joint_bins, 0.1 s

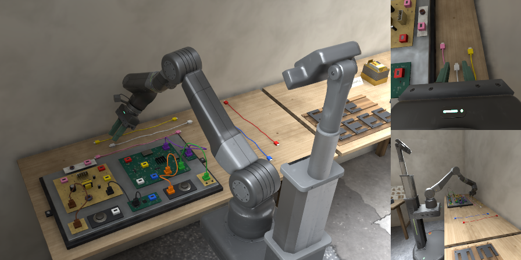R joints -12 61 56 47 62 -100, 689 231 56, 1 66 -75, 100 -2 0, 30. Torso joints 444. Base. Camera -741 671 1206, 69 -39 -61, -48 -88 2

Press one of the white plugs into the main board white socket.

128 130 128 128 127 127 69 128 128 128 128
